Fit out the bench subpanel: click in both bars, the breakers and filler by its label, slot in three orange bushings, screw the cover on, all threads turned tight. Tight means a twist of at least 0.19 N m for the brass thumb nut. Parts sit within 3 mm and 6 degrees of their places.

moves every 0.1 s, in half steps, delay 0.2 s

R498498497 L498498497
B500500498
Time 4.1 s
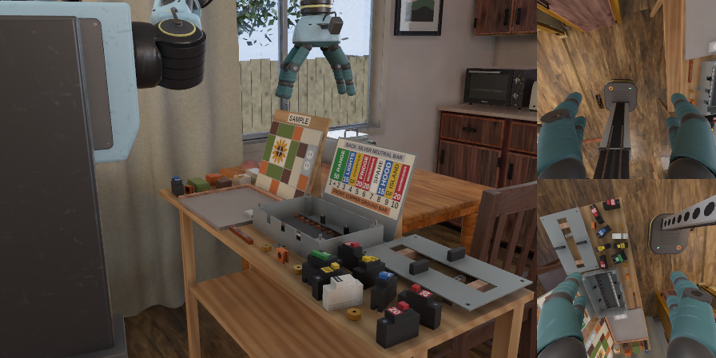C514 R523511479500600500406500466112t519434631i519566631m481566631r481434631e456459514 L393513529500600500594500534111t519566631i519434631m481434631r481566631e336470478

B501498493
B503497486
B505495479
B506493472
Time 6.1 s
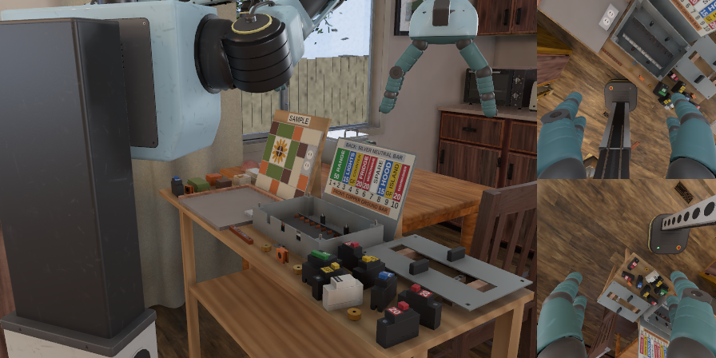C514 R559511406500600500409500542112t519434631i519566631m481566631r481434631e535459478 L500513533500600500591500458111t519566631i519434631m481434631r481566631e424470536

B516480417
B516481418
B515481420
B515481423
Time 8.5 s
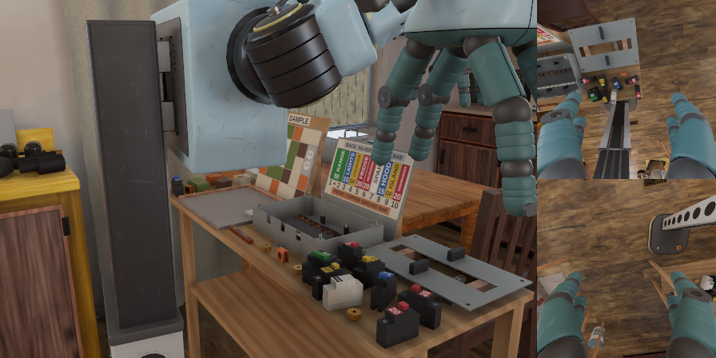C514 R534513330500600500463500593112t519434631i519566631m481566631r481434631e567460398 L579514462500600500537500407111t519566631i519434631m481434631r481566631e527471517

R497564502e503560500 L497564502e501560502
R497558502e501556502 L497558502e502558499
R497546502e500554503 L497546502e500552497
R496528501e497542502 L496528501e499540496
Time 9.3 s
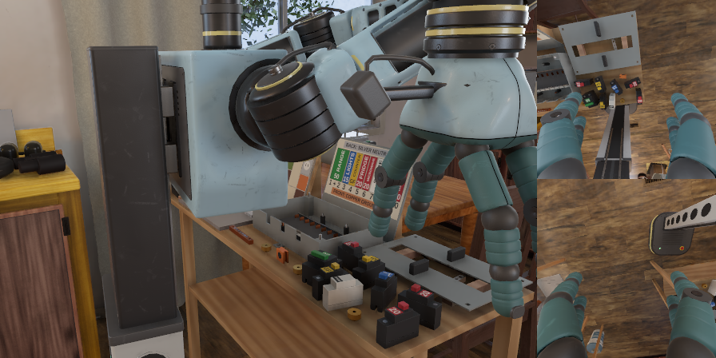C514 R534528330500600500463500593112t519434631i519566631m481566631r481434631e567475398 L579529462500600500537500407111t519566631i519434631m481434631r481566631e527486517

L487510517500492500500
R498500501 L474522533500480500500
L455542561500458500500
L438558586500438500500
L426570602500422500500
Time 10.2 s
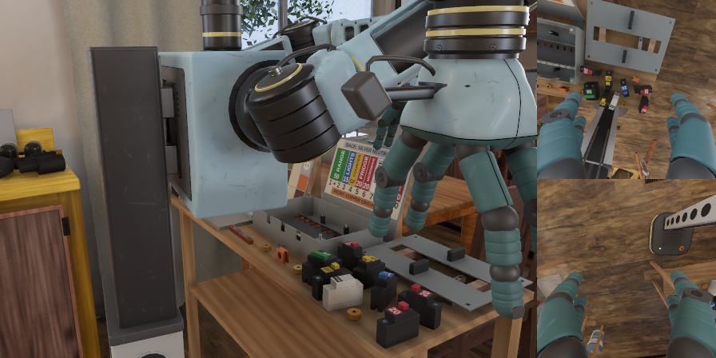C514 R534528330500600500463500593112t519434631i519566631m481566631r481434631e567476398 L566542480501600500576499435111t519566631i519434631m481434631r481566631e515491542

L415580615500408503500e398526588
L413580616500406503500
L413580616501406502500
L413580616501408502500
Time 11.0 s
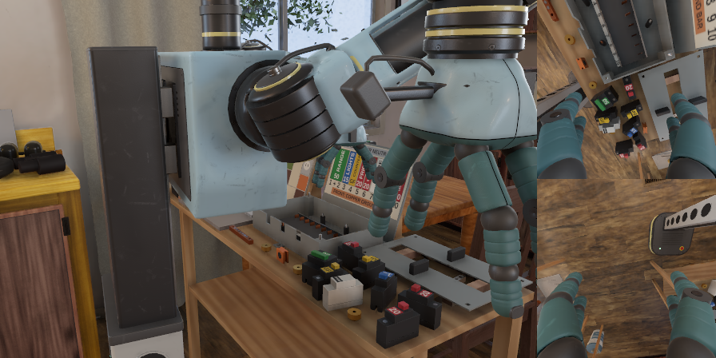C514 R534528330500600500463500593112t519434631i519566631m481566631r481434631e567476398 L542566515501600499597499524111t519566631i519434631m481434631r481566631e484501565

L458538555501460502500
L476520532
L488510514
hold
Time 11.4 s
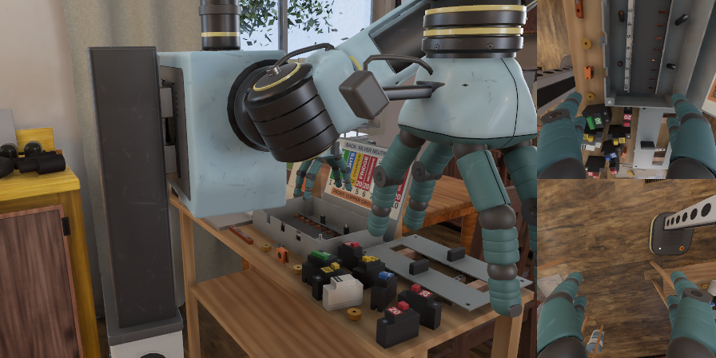C514 R534528330500600500463500593112t519434631i519566631m481566631r481434631e567476398 L532576529500600499581500559111t519566631i519434631m481434631r481566631e467508568

hold
R497500500
hold
hold
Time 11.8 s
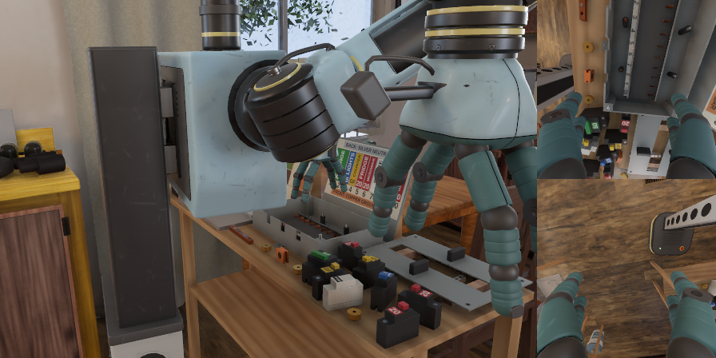C514 R534528330500600500463500593112t519434631i519566631m481566631r481434631e567476398 L531577530500600500580500561111t519566631i519434631m481434631r481566631e466508568

hold
hold
L499498498
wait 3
R497500500501500502500
R497500502501500504500
R496500505500500510500
R496500508499500516500
R494502509500502520500e518538519
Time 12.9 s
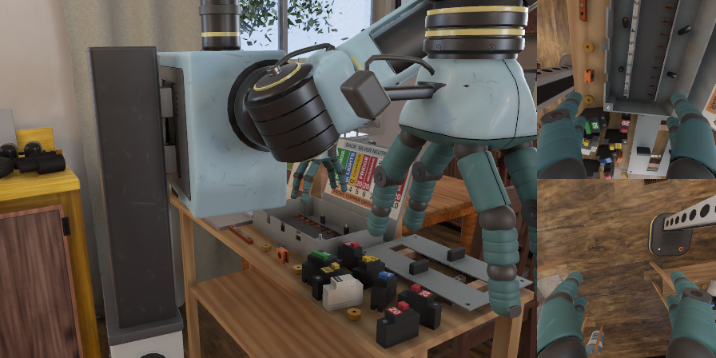C514 R534528330497600500463499593112t519434631i519566631m481566631r481434631e567477399 L531577530500600500580500561111t519566631i519434631m481434631r481566631e466508568

R494502512499502526500e521548519
R492504513499502530500e524558523
R492504516498502536500e523568528
R488504518497504541500e521578529
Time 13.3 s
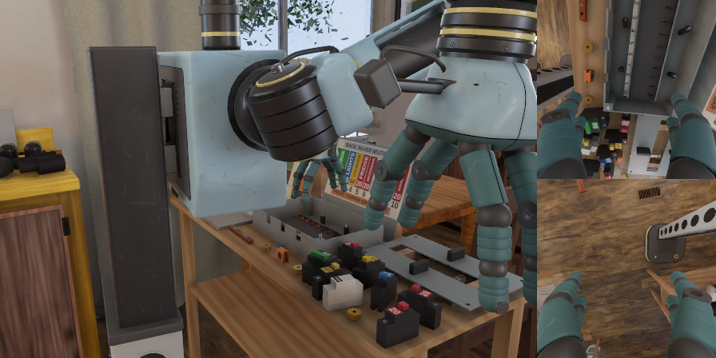C514 R533528332487599499464496593112t519434631i519566631m481566631r481434631e569481401 L531577530500600500580500561111t519566631i519434631m481434631r481566631e466508568

R487504519494506546500e519592533
R484504522493508552500e516602536
R481506526492508557500e508610536
R480504527491510563500e502618533
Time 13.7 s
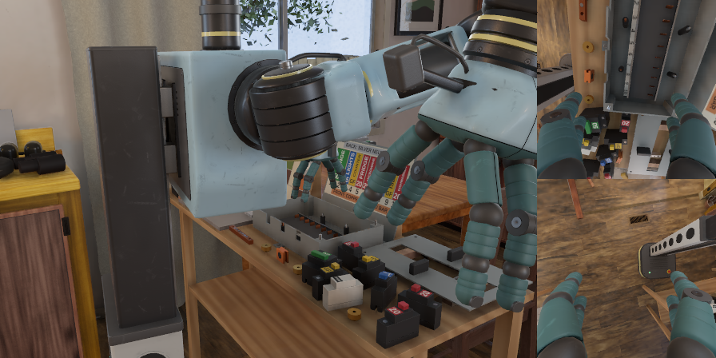C514 R531529335464593498468490594112t519434631i519566631m481566631r481434631e573493406 L531577530500600500580500561111t519566631i519434631m481434631r481566631e466508568

R475504527490512569500e493630532 Le503496500
R473504527486514574500e482640530
R471502528484514578500e469646525
R469502529479516581500e454652521
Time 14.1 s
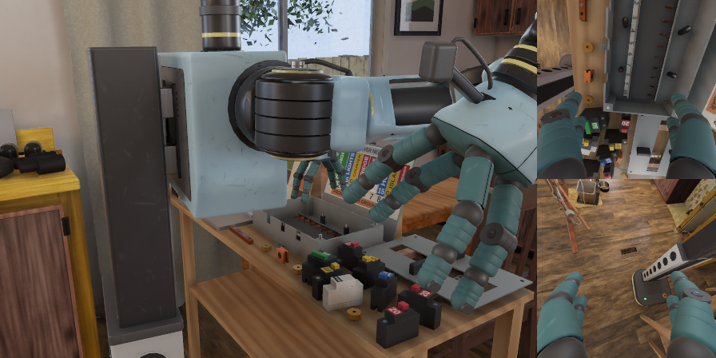C514 R527529340430572496479485597112t519434631i519566631m481566631r481434631e573517412 L531577530500600500580500561111t519566631i519434631m481434631r481566631e466507568

R468498530476516586500e437654518
R466496532470518593500e419654511
R466490534463524600500e402652501
R468486538452528608500e387646487
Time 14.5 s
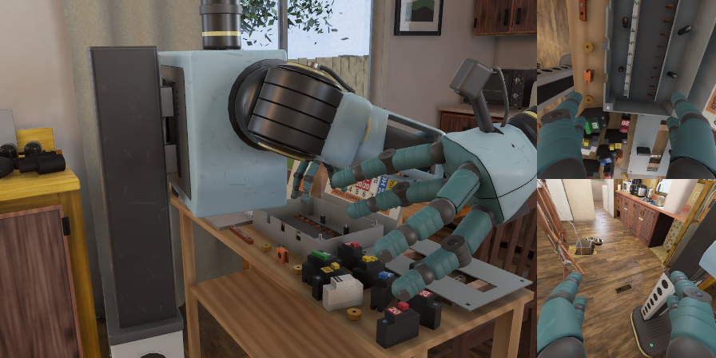C514 R522528345405532496494492599112t519434631i519566631m481566631r481434631e564541416 L531577530500600500580500561111t519566631i519434631m481434631r481566631e466507568

R475482540440532619500
R493474545428528630500
R540456553419520644500
R613442565419506651500
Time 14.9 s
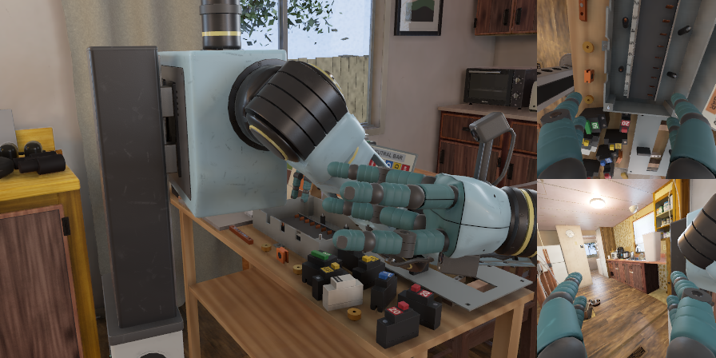C514 R518524351403479509505517598112t519434631i519566631m481566631r481434631e551559415 L531577530500600500580500561111t519566631i519434631m481434631r481566631e466507568

R681442584424496648500
R729464607429492642500
R751502630427492636500
R750552650423492634500e460520467
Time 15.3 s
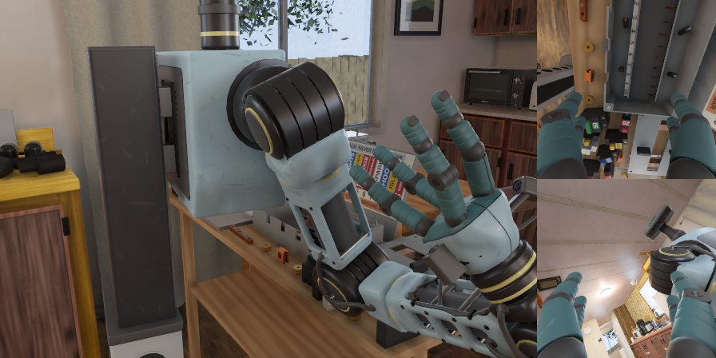C514 R536514362445424534478553582112t519434631i519566631m481566631r481434631e531573408 L531577530500600500580500561111t519566631i519434631m481434631r481566631e466507568

R734608665417492631500e462516471
R705664676407492628500e459514470
R659712688395490612500e451516456
R583692692403484560500e442518433
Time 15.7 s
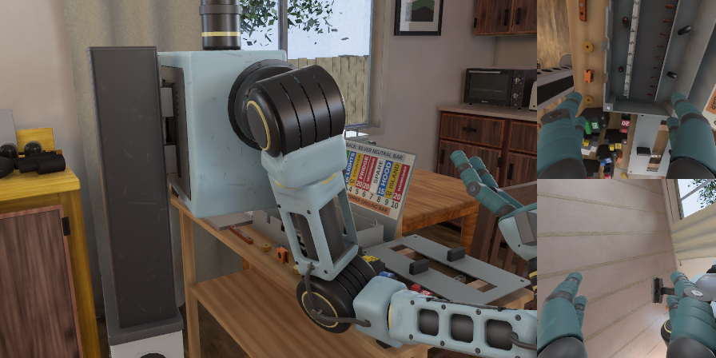C514 R577522387499424566435550557112t519434631i519566631m481566631r481434631e524576404 L531577530500600500580500561111t519566631i519434631m481434631r481566631e466507568

R514610694430470498500e463514424
R473506709461452449500e513502439
R458426730481438425500e578486469
R446390738485430417500e625468496
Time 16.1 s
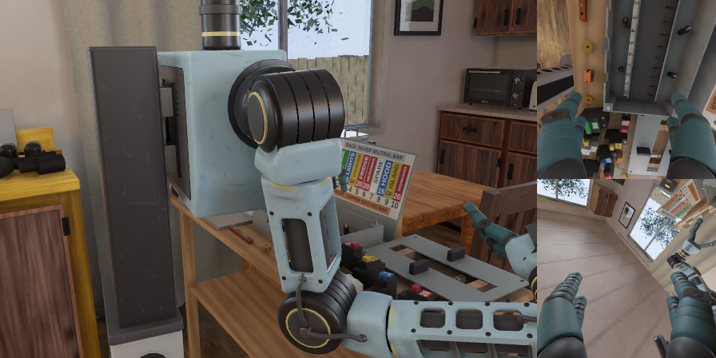C514 R591548418507463593416548526112t519434631i519566631m481566631r481434631e517579396 L531577530500600500580500561111t519566631i519434631m481434631r481566631e466507568

R428390729481430415500e646452511
R409408706475434417500e648438515
R394440679471440418500e640426513
R391474647466444418500e630416510
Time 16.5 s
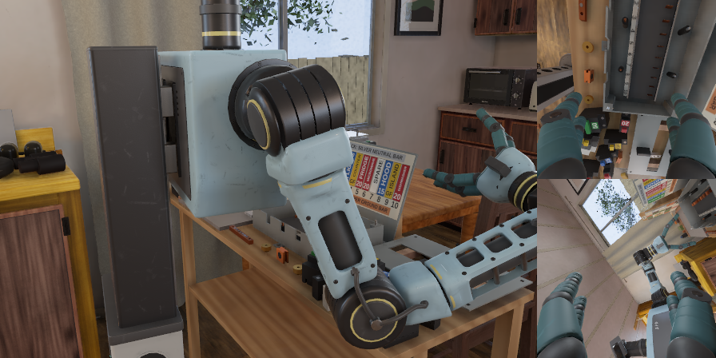C514 R580532459454483587446584488112t519434631i519566631m481566631r481434631e537573394 L531577530500600500580500561111t519566631i519434631m481434631r481566631e466507568

R398508619465450420500e618408507
R415540591461456422500e604404502
R437564563459462426500e594400497
R459582539459468429500e581400493
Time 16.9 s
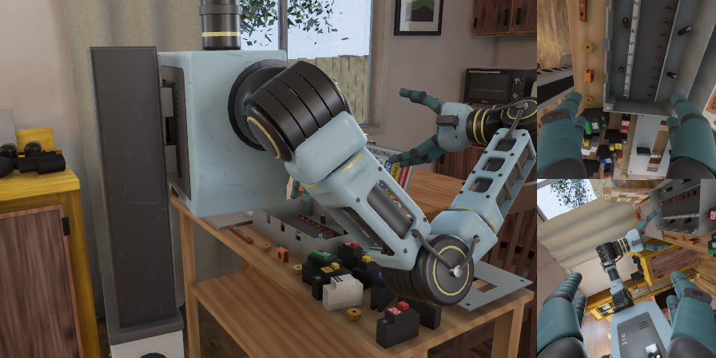C514 R563532481432524569493592461112t519434631i519566631m481566631r481434631e556560395 L531577530500600500580500561111t519566631i519434631m481434631r481566631e466507568

R482592520458472434500e570402492
R504600509457480440500e558406498
R519604509454486447500e545414512
R526608516453496452500e534424530
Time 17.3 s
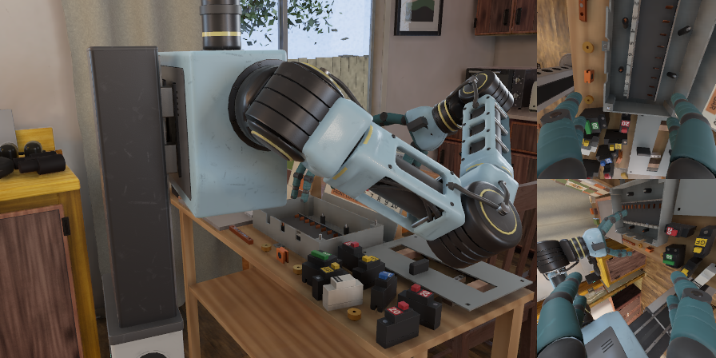C514 R558547486437561547532576443112t519434631i519566631m481566631r481434631e568545395 L531577530500600500580500561111t519566631i519434631m481434631r481566631e466507568

R531608522453502455500e523434545
R536604526455508454500e514442557
R544594520459510453500e507448559
R549582514463510452500e502454555
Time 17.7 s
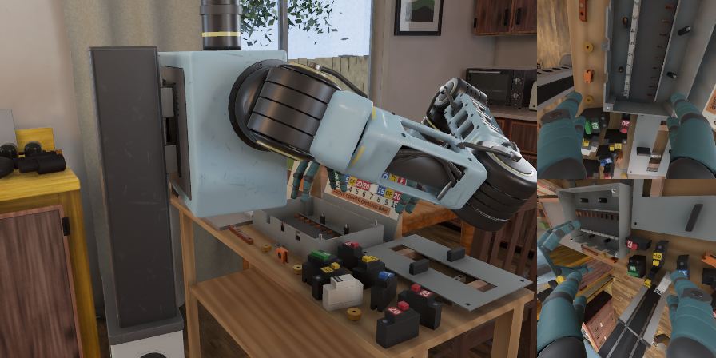C514 R563566489455585527548549427112t519434631i519566631m481566631r481434631e572534401 L531577530500600500580500561111t519566631i519434631m481434631r481566631e466507568

R553568506467510454500e500456552
R556554502473508455500e498460546
R555542498476508460500e497464537
R553532494482506464500e497468534
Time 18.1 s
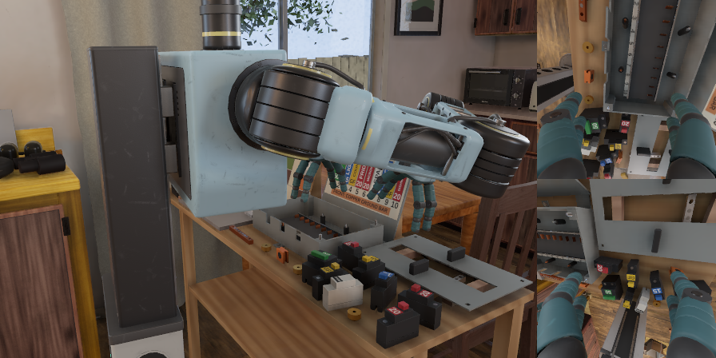C514 R571577491475596513553524419112t519434631i519566631m481566631r481434631e573529407 L531577530500600500580500561111t519566631i519434631m481434631r481566631e466507568

R547522493486506470500
R537514493490504475500
R527508493493504483500
R514504495
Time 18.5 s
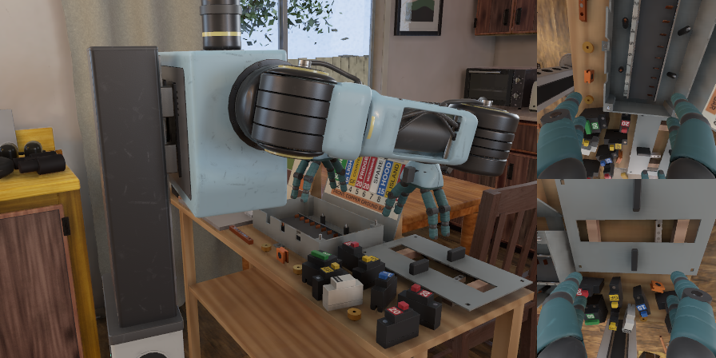C514 R580583490495600502552504415112t519434631i519566631m481566631r481434631e572523413 L531577530500600500580500561111t519566631i519434631m481434631r481566631e466507568

R506502498498500494500
hold
hold
hold
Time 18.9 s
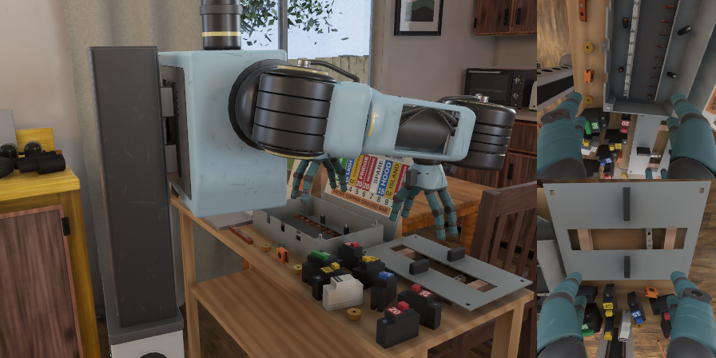C514 R582584490500600500552500415112t519434631i519566631m481566631r481434631e572522414 L531577530500600500580500561111t519566631i519434631m481434631r481566631e466507568

R499498496
hold
R499506496t500511500i500490500m500490500r500510500
R498524497t500512500i500488500m500488500r500512500
R497550495t500511500i500489500m500489500r500511500
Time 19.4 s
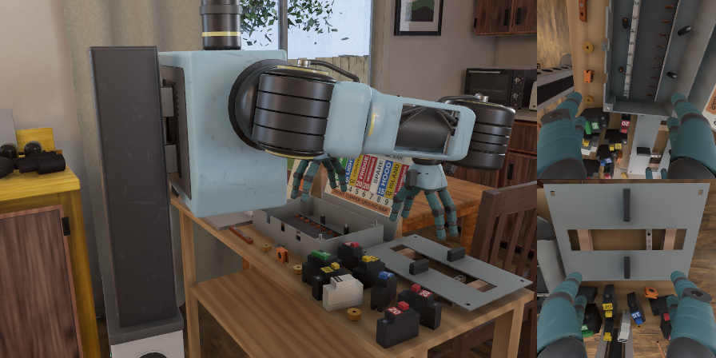C514 R582584490500600500552500415112t519434631i519566631m481566631r481434631e572522414 L531577530500600500580500561111t519566631i519434631m481434631r481566631e466507568

R498578494500502500500t500511499i500490499m500490499r500510499
R498588494t500511500i500489500m500489500r500511500
R498576494t500511500i500489500m500489500r500511500
R498552494t500512500i500488500m500488500r500512500
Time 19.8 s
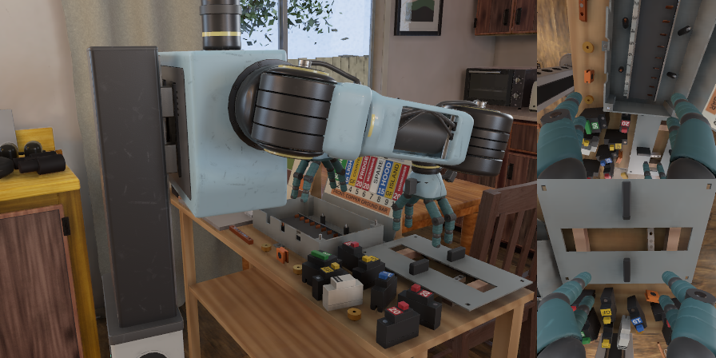C514 R582592490500600500552500414086t519450631i519552631m481552631r481448631e571527415 L531577530500600500580500561111t519566631i519434631m481434631r481566631e466507568

R498528497t500512500i500489500m500489500r500511500
Rt500512500i500489500m500489500r500511500
Rt500512500i500488500m500489500r500512500
Rt500512500i500488500m500488500r500512500
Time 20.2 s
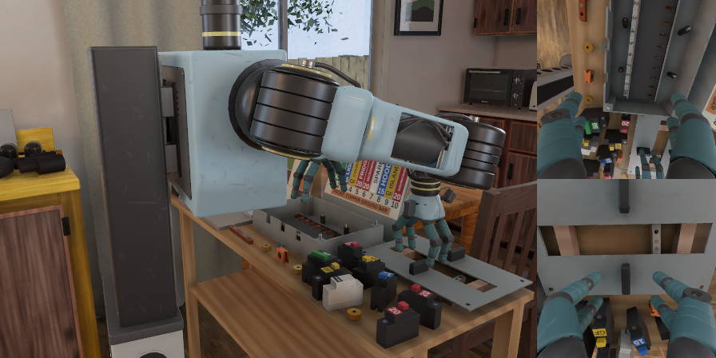C514 R582601489500600500551500414058t519464631i519539631m481539631r481461631e570530415 L531577530500600500580500561111t519566631i519434631m481434631r481566631e466507568

Rt500505500i500488500m500488500r500512500
Rt500505500i500494500m500494500r500506500
Ri500494500m500494500r500506500
R499498496t500506499i500493498m500493498r500507498
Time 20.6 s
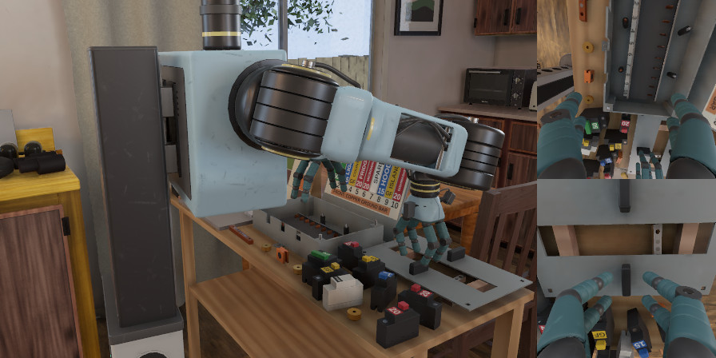C514 R582601489500600500551500414036t519476631i519527632m481528632r481473632e570530415 L531577530500600500580500561111t519566631i519434631m481434631r481566631e466507568

R498498494t500501500i500497500m500497500r500503500
Ri500499500m500499500r500501500
R498498494
R499498496
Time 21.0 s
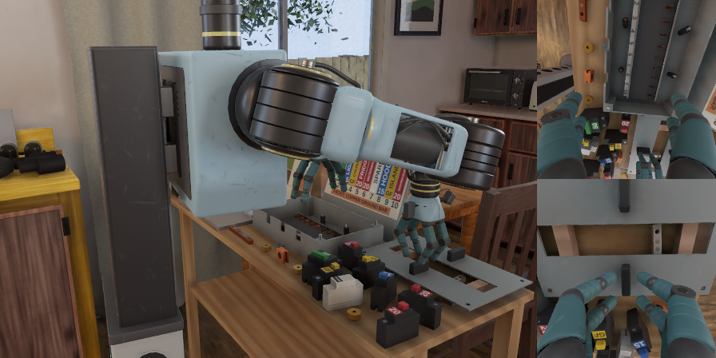C514 R582601489500600500551500414025t519480631i519521631m481521631r481479631e570530415 L531577530500600500580500561111t519566631i519434631m481434631r481566631e466507568

hold
hold
R500510500
R500524503500498500500
R500532503
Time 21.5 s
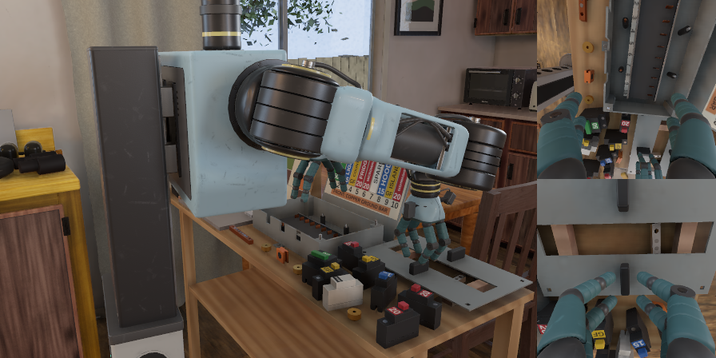C514 R582601489500600500551500414027t519478631i519521631m481522631r481479631e570530414 L531577530500600500580500561111t519566631i519434631m481434631r481566631e466507568

R500534500
R499526498
R498520497
hold
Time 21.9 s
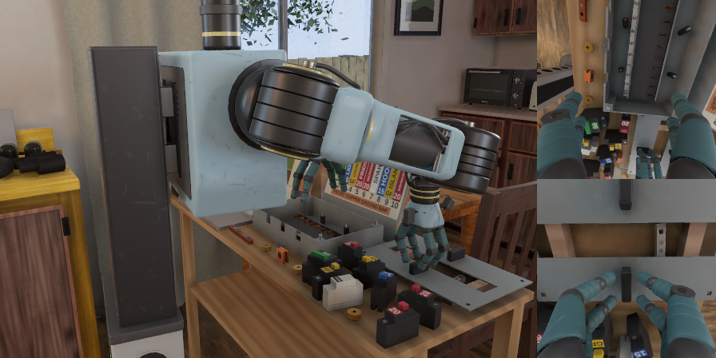C514 R582606489500600500552500415027t519478631i519521631m481522631r481479631e568532416 L531577530500600500580500561111t519566631i519434631m481434631r481566631e466507568

hold
hold
hold
Rt500505500i500495500m500495500r500505500
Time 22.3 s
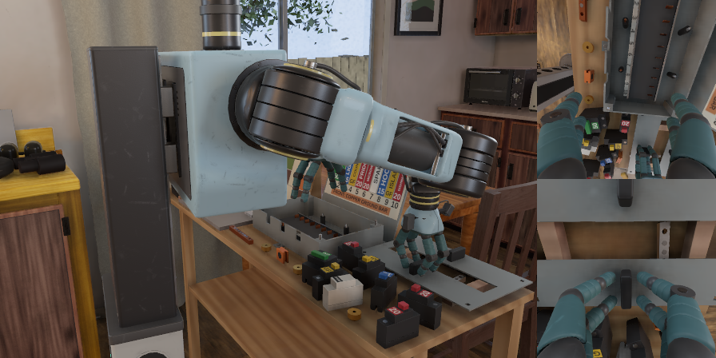C514 R582608489500600500552500415027t519478631i519521631m481522631r481479631e568533416 L531577530500600500580500561111t519566631i519434631m481434631r481566631e466507568

hold
Rt500506500i500495500m500495500r500505500
Rt500506500i500495500m500495500r500505500
Rt500506500i500495500m500495500r500505500
Rt500506500i500495500m500495500r500505500
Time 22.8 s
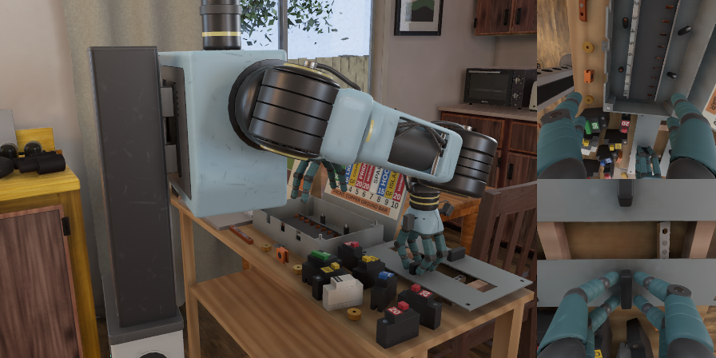C514 R582608489500600500552500415015t519485631i519516631m481516631r481484631e568533416 L531577530500600500580500561111t519566631i519434631m481434631r481566631e466507568

Rt500500499i500499500m500499500r500505500
R500500497t500507497i500490496m500490496r500509496
Rt500519490i500472484m500472484r500526485
Rt500529482i500459470m500459470r500539470
Rt500531480i500456465m500457465r500542466
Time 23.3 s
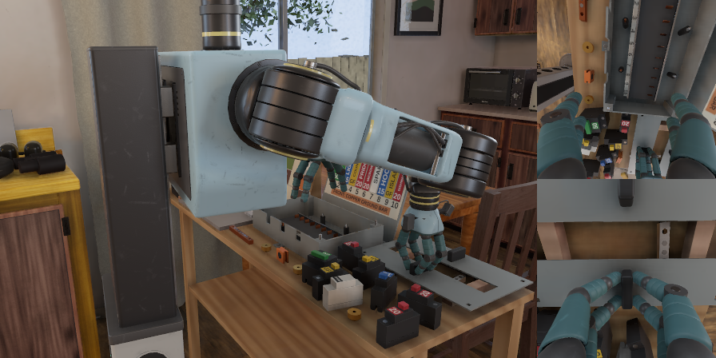C514 R582608489500600500552500415010t519487631i519514631m481514631r481488631e568533416 L531577530500600500580500561111t519566631i519434631m481434631r481566631e466507568

Ri500457466m500457466r500541467
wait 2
Lt500512494i500488494m500491496r500509496
Lt500522487i500482490
Lt500524485i500482490
Li500484489
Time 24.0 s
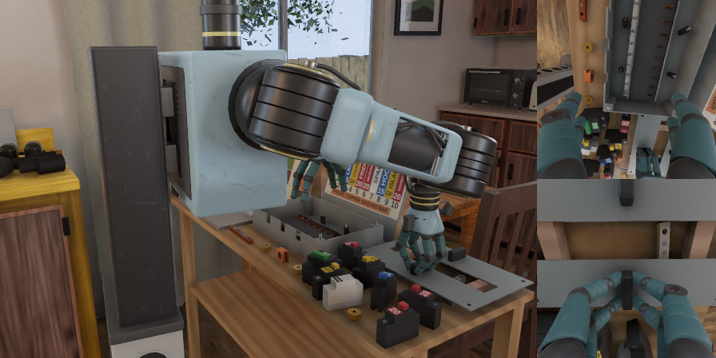C514 R582608489500600500552500415007t519489630i519513631m481513631r481489630e568533416 L531577530500600500580500561111t519568630i519432630m481433631r481567631e466507568

Li500488491
hold
hold
hold
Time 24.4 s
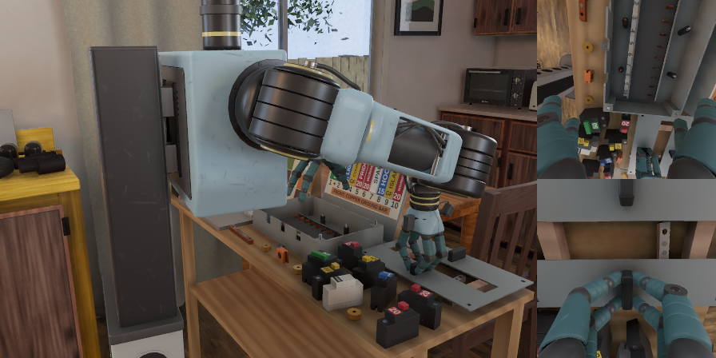C514 R582608489500600500552500415007t519489630i519513631m481513631r481489630e568533417 L531577530500600500580500561111t519591616i519412619m481425627r481575627e466507568

hold
hold
hold
L499498496
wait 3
R505482487 L512506486
R515470470t500529482i500457465 L531514471
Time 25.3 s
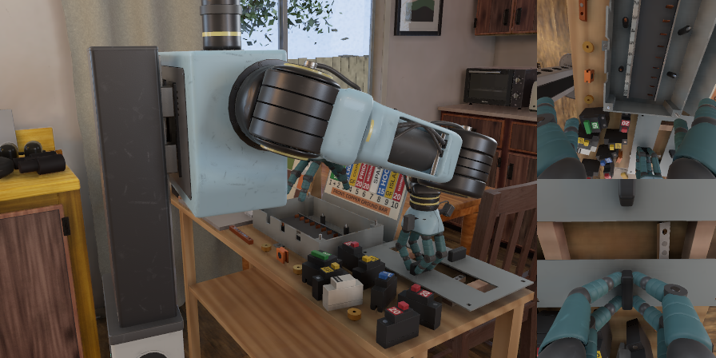C514 R582608489500600500552500415007t519489630i519513631m481513631r481489630e568533417 L531577530500600500580500561111t519592615i519408615m481425627r481575627e466507568

R533464442 L560528450
R550466415 L585538429
R559470396 L604546416e651498461
R565478387 L615550406
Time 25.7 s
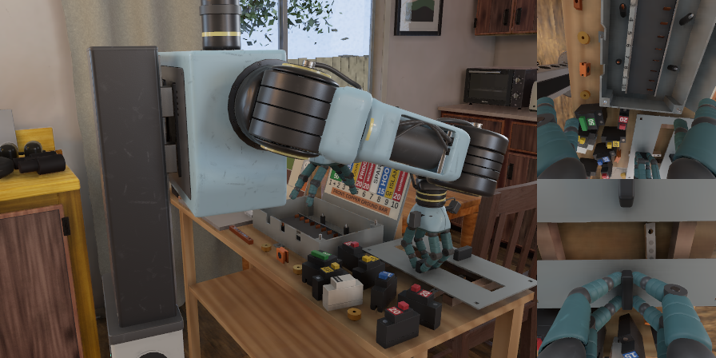C514 R586604482500600499552500415007t519489630i519513631m481513631r481489630e571531409 L539581524499600500580501561111t519592615i519408615m481425627r481575627e479507567

R563484386 L618552403
R565488385 L618554403
R565490385 L618554403
R565490385 L618554403
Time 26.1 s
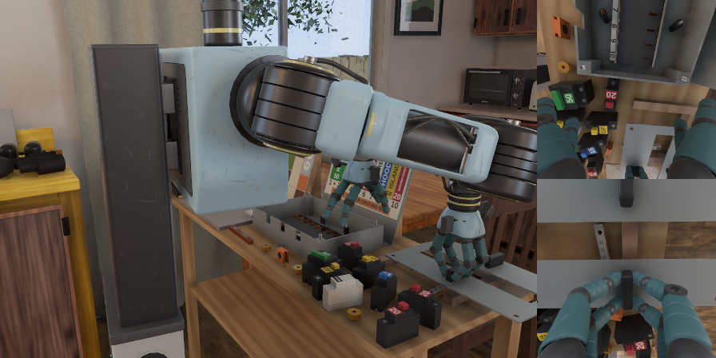C514 R596602467499600500552500415007t519489630i519513631m481513631r481489630e574528397 L555588512499600500580501561111t519592615i519408615m481425627r481575627e497507560

R563490386 L618554403
R565490387 L616554405
R565488387502502499500 L610556409
R565488387 L598558420
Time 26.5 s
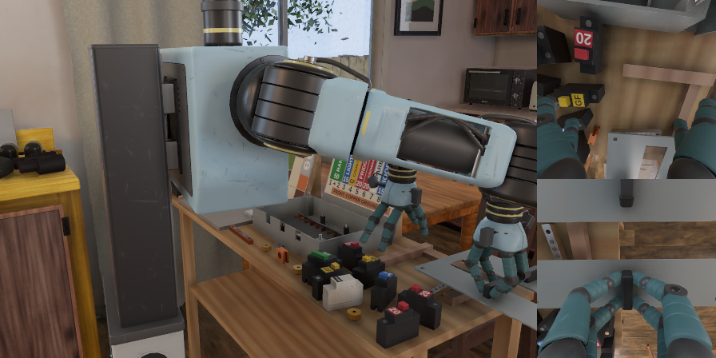C514 R608601446499600500552500415007t519489630i519513631m481513631r481489630e575526380 L577598495498600500580501561111t519592615i519408615m481425627r481575627e521516540

R565488387 L573552440
R561490393 L546542462
R549490413 L522526482
R535492438
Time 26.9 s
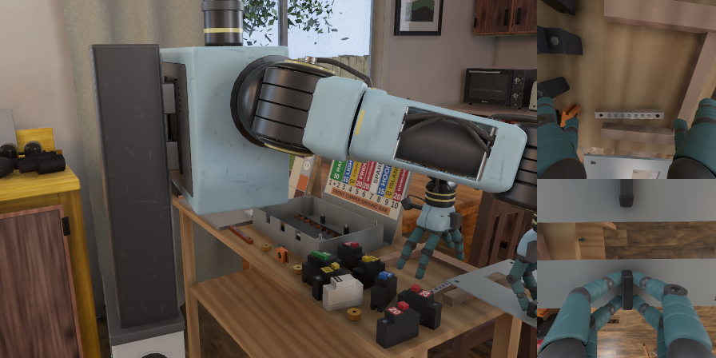C514 R617600431499600501552501414007t519489630i519513631m481513630r481489630e573524372 L589606485498600500580501560111t519592615i519408615m481425627r481575627e528523524

R519492464 L500504500
hold
hold
hold
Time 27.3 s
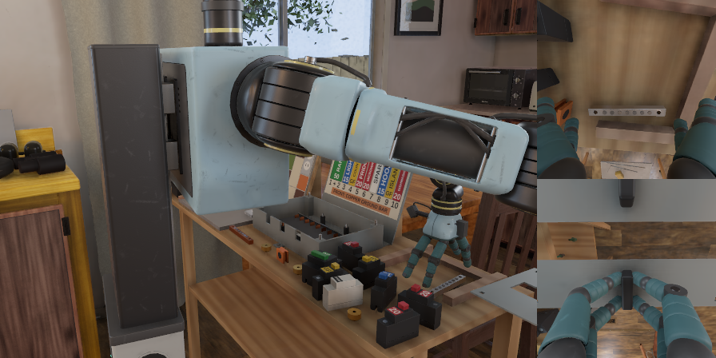C514 R623599420499600500551501414007t519489630i519513631m481513631r481489630e572524367 L591609483500600500580500560111t519592615i519408615m481425627r481575627e529526519

hold
R497494502500500497500
hold
hold
L495498503
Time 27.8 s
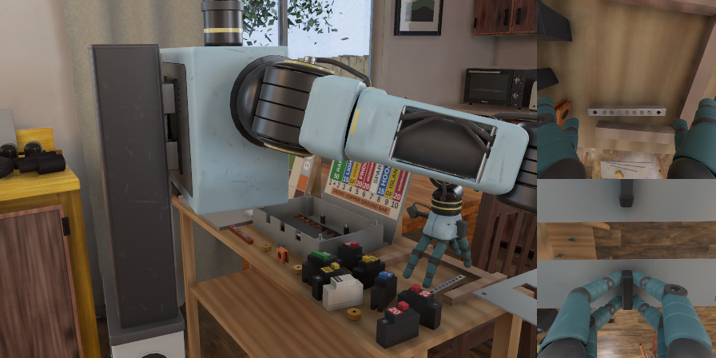C514 R623599420499600500551501414007t519489630i519513631m481513631r481489630e572524367 L591609483500600500580500560111t519592615i519408615m481425627r481575627e529526519

R497496500
L495498503
L495498503
hold
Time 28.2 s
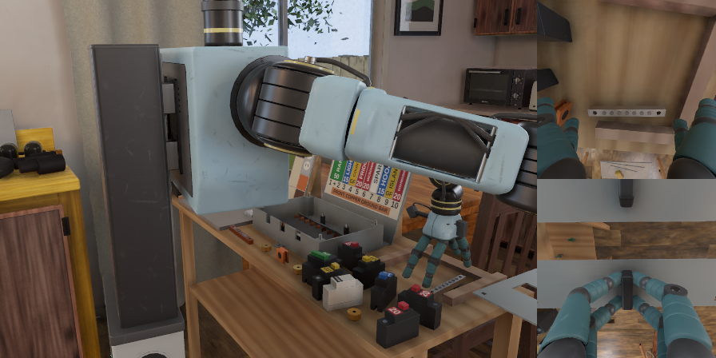C514 R623599420499600500551500414007t519489630i519513631m481513631r481489630e572524367 L591609484500600500580500560111t519592615i519408615m481425627r481575627e529526519

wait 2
L496508501
L497518502
L497528502
L497528502
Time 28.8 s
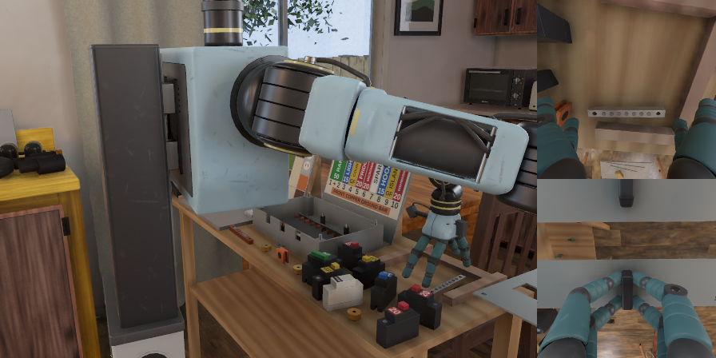C514 R623599420499600500551500414007t519489630i519513631m481513631r481489630e572524367 L591609484500600500580500561111t519592615i519408615m481425627r481575627e529526519

L496524501
L496516501499498498500
L496510501
hold
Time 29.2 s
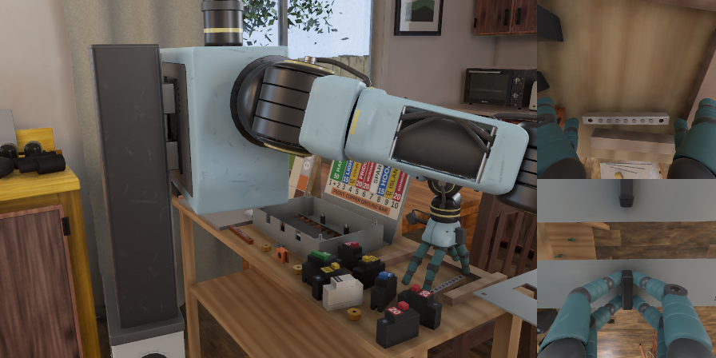C514 R623599420499600500551500414007t519489630i519513631m481513631r481489630e572524367 L591614484500600500580500560111t519592615i519408615m481425627r481575627e529529517

L496500501500500500500
Rt500528483i500457464m500457465
L496498501
hold
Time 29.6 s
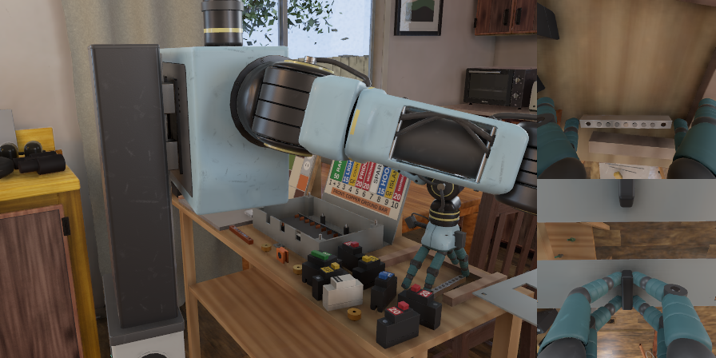C514 R623599420499600500551500414007t519489630i519513631m481513630r481489630e572524367 L591615484500600500579500561111t519592615i519408615m481425627r481575627e529529517

Lm500505502r500495502
Lm500506502r500494502
Lm500514506r500486506
Lm500502501r500480507
Lm500507502
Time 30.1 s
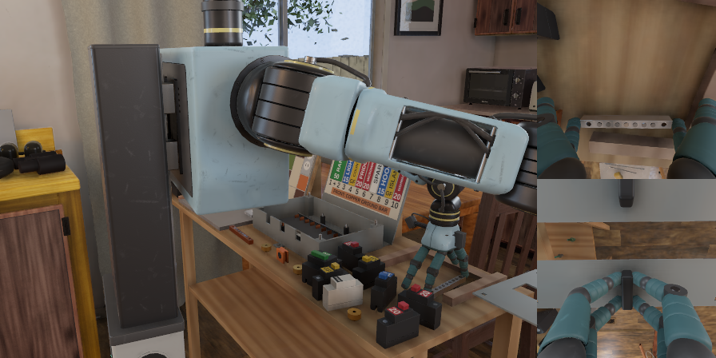C514 R623599420499600500551500414007t519489630i519513631m481513630r481489630e572524367 L591615484500600500579500561111t519592615i519408615m481429629r481571629e529529517

Lm500509503
Lm500513505
Lm500513505r500485505
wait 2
R485496520 L496476501m500512504
R473496541502500496500 L494448502500498500500
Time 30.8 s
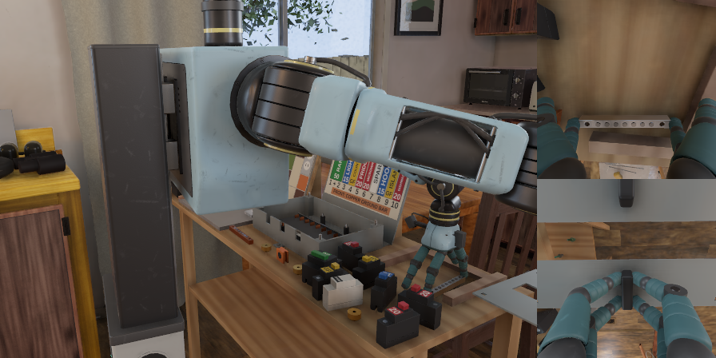C514 R623599420499600500551500414007t519489630i519513631m481513630r481489630e572524367 L591615484500600500579500561111t519592615i519408615m481428628r481568630e529529517

R456498569 L491406511500490500500
R442498591 L481378526500478500500
R432498605 L462376557498460501500
R430500612500500497500 L439396590498444501500
